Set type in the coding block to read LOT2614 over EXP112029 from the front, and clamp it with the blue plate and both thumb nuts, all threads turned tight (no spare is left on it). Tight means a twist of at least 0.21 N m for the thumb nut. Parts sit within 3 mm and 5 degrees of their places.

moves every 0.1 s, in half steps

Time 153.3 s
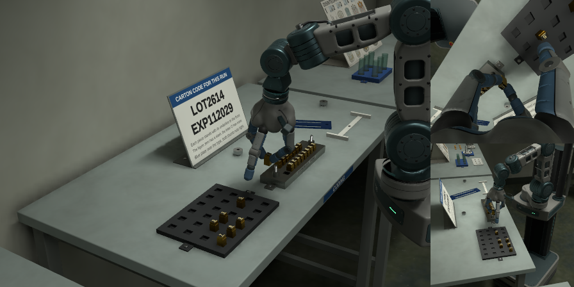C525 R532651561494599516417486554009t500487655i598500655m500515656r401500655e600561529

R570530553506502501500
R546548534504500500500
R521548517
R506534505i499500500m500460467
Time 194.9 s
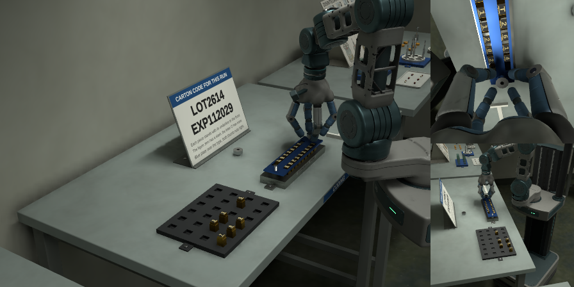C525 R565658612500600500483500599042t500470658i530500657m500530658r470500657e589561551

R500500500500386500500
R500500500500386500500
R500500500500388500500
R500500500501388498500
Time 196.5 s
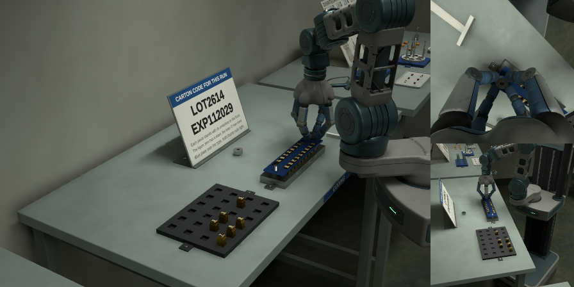C525 R565659611500600500434500425024t500479658i521500658m500521658r479500658e590561552

R500500500500546500500t500529483i462500473m500461472r538500472
R500500500500586500500t500531481i459500469m500458468r542500468
R500498500500608500500i460500470r540500469
R500498500500612500500t500529482r540500470
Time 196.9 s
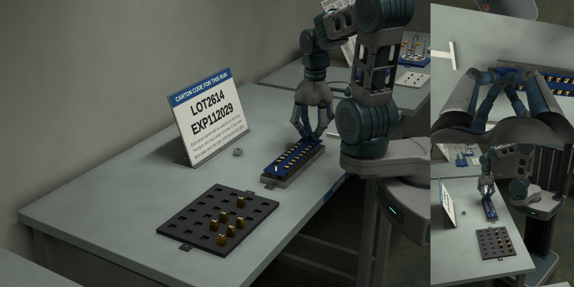C525 R565659612500600500403500477020t500481657i519500656m500519657r481500657e589561552

R500498500500612500500
R500498500500614500500
R500498500500614500500
R500498500500612500500
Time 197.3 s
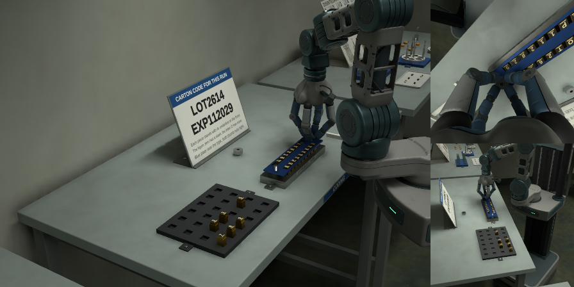C525 R565659612500600500417500556020t500481657i519500656m500519657r481500657e589561552

R500498500500612500500
R500498500500612500500
R500498500500612500500
R500498500499614502500
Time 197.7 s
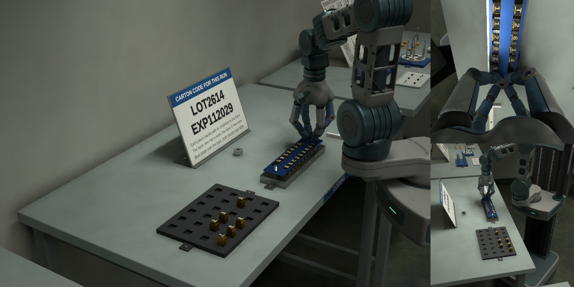C525 R565659612500600500484500599020t500481657i519500656m500519657r481500657e588561552

R500498500499614502500
R500498500500612500500
R500498500500612500500
R500498500500612500500
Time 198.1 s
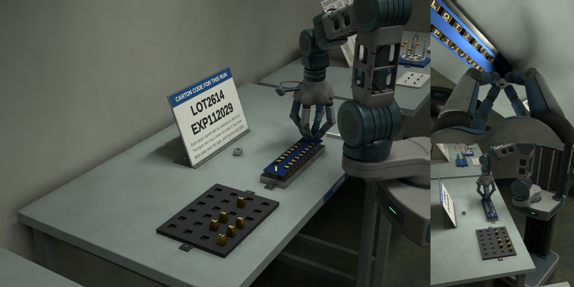C525 R565659612500600500562500579020t500481657i519500656m500519657r481500657e588561552

R500498500500612500500
R500498500500614500500
R500498500502614501500
R500498500500612500500
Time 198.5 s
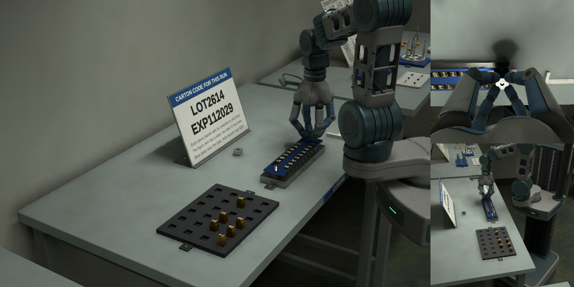C525 R565659612500600500600500508020t500481657i519500657m500519657r481500657e588561552

R500498500500612500500
R500498500500612500500
R500498500500612500500
R500498500500606500500
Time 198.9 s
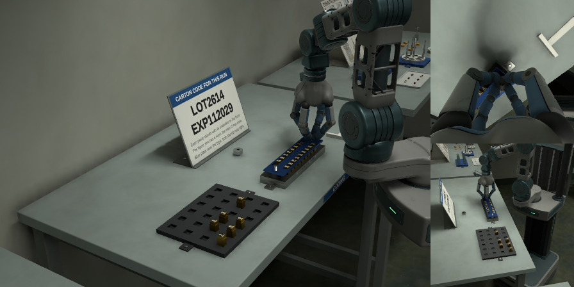C525 R565660612500600500574500433020t500481657i519500656m500519657r481500657e588561552

R500498500500568500500
hold
R500498500500504500500
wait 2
Rt500522488i469500479m500467478r532500479
R500496500t500508496i488500494m500488494r512500494
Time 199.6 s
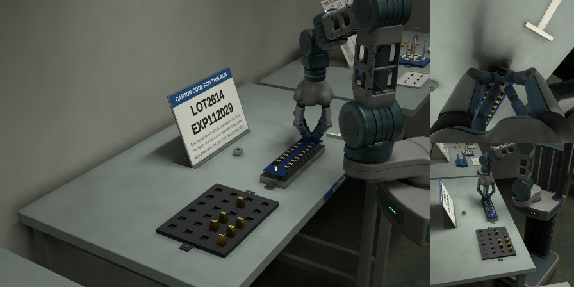C525 R565660612500600500559500419020t500481657i519500657m500519657r481500657e588561552

Rt500499500i501500500m500501500r499500500
R500496500500492500500t500497500i503500500m500503500r497500500
R500496500500454500500t500495500i505500500m500505500r495500500
R500496500500414500500t500491500i509500500m500509500r491500500
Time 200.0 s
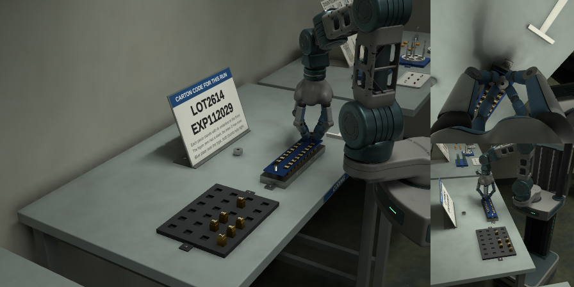C525 R565659612500600500569500428027t500477657i523500657m500523658r477500657e588561552

R500498500500392500500t500492500i509500500m500509500r491500500
R500500500500388500500t500495500i505500500m500505500r495500500
R500500500500388500500
R500500500500388500500
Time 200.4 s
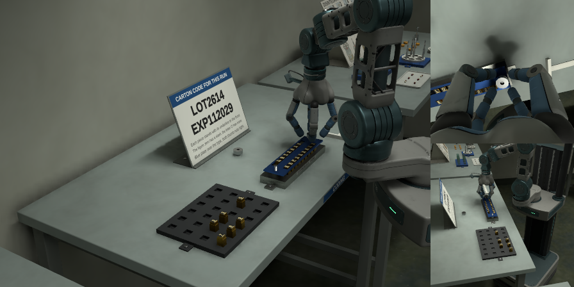C525 R565659612500600500600500500042t500470657i530500657m500531658r470500657e588561552

R500500500500386500500
R500500500500386500500
R500500500500388500500
R500500500500388500500
